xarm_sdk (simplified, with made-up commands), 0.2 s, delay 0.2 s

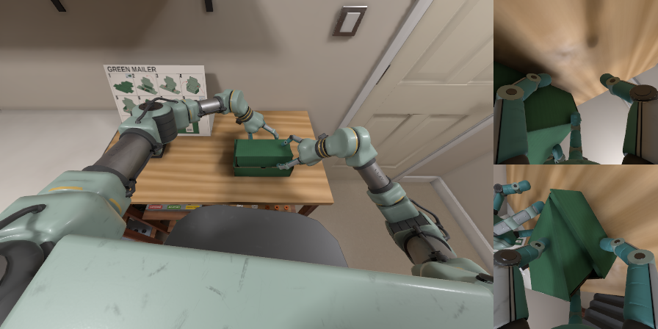R 490 -109 934, 30 54 -79, -81 -28 -51, 86, tips 0 -52 147, 43 25 146, -45 25 147. L 626 -29 897, 8 -60 -80, 100 7 5, 85, tips 0 50 147, 43 -25 146, -44 -25 147. Base. Head 6 56. Camera 96 7 1459, 55 6 -84, 11 -99 0
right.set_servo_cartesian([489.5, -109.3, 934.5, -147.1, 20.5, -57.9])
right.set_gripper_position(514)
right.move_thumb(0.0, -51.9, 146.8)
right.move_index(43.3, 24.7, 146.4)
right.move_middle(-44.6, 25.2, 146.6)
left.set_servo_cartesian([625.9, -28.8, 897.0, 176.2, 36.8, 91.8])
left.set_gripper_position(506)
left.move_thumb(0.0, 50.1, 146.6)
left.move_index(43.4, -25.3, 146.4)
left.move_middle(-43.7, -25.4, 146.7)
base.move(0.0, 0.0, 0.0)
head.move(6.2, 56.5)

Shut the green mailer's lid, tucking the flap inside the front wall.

right.set_servo_cartesian([487.1, -115.5, 934.5, -154.8, 21.1, -52.8])
right.set_gripper_position(424)
right.move_thumb(0.0, -46.7, 145.8)
right.move_index(43.6, 24.9, 146.4)
right.move_middle(-39.6, 22.2, 146.6)
left.set_servo_cartesian([625.8, -28.9, 897.0, 176.2, 36.9, 91.8])
left.set_gripper_position(508)
left.move_thumb(0.0, 49.9, 146.5)
left.move_index(43.5, -25.5, 146.5)
left.move_middle(-43.7, -25.3, 146.8)
base.move(-0.2, 0.1, 0.0)
